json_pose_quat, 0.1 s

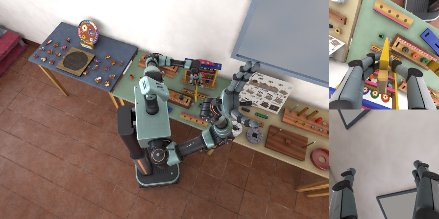R 320 -256 2089, 22 -30 93, 15 95 28, 126, tips 0 -75 146, 12 74 147, -12 74 147. L 411 417 1076, 14 -5 -99, -99 9 -14, 6, tips 0 13 145, 12 -9 146, -12 -10 146. Base. Camera 87 -499 2553, 3 44 -90, 99 -11 -3
{"right": {"position": [0.320, -0.256, 2.089], "rotation": [0.980, 0.148, 0.121, -0.058], "gripper": 0.126, "thumb": [0.000, -0.075, 0.146], "index": [0.012, 0.074, 0.147], "middle": [-0.012, 0.074, 0.147]}, "left": {"position": [0.411, 0.417, 1.076], "rotation": [0.033, -0.671, 0.738, -0.065], "gripper": 0.006, "thumb": [0.000, 0.013, 0.145], "index": [0.012, -0.009, 0.146], "middle": [-0.012, -0.010, 0.146]}, "base": [0.000, 0.000, 0.000]}

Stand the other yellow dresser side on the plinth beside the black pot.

{"right": {"position": [0.321, -0.258, 2.088]}, "left": {"position": [0.381, 0.424, 1.055], "rotation": [0.026, -0.583, 0.811, -0.047], "gripper": 0.000, "thumb": [0.000, -0.009, 0.134], "index": [0.012, 0.009, 0.136], "middle": [-0.012, 0.008, 0.138]}}
